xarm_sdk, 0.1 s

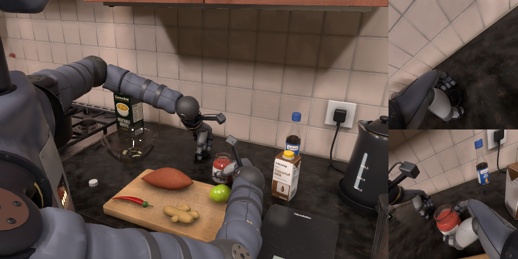R 541 290 34, -36 77 -53, 91 42 0, 52, tips 16 14 124, 24 81 125, 6 81 126, -10 43 56, -22 42 51. L 535 456 19, 0 0 -100, -65 -76 0, 60, tips 15 -9 124, 21 -84 125, 4 -84 125, -12 -85 122, -27 -87 109. Camera 196 -504 541, 28 88 -39, 95 -30 0
right.set_servo_cartesian([541.3, 290.1, 34.2, 180.0, -58.1, 115.0])
right.set_gripper_position(459)
right.move_thumb(16.0, 14.0, 124.2)
right.move_index(23.9, 80.7, 125.4)
right.move_middle(6.0, 81.0, 125.5)
right.move_ring(-10.0, 43.0, 55.7)
right.move_little(-21.8, 41.7, 51.0)
left.set_servo_cartesian([534.7, 456.2, 18.8, 179.9, 0.1, -40.2])
left.set_gripper_position(529)
left.move_thumb(15.0, -9.4, 124.2)
left.move_index(21.4, -84.1, 125.5)
left.move_middle(4.4, -84.3, 125.1)
left.move_ring(-12.2, -85.1, 122.0)
left.move_little(-27.4, -87.0, 109.1)

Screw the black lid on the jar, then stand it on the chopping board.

right.set_servo_cartesian([541.6, 290.2, 34.1, 180.2, -58.1, 114.9])
right.set_gripper_position(330)
right.move_thumb(18.9, 45.1, 117.1)
right.move_index(22.9, 65.1, 123.1)
right.move_middle(5.6, 66.7, 122.3)
right.move_ring(-10.1, 43.2, 55.5)
right.move_little(-21.1, 40.9, 51.9)
left.set_servo_cartesian([534.8, 456.4, 16.6, 179.9, 0.2, -40.2])
left.set_gripper_position(476)
left.move_thumb(15.0, -14.4, 124.2)
left.move_index(21.4, -79.1, 125.5)
left.move_middle(4.4, -79.3, 125.1)
left.move_ring(-12.2, -80.1, 122.0)
left.move_little(-27.4, -82.0, 109.1)
